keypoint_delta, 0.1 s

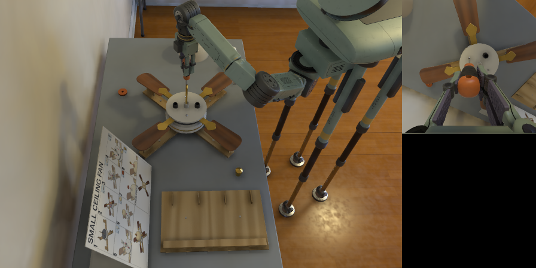R -9 987 1082, 0 100 0, 55 0 -83, 31. Base. Camera 2042, 4 79 61, 100 -5 0

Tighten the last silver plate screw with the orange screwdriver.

R501499498487500478513500523
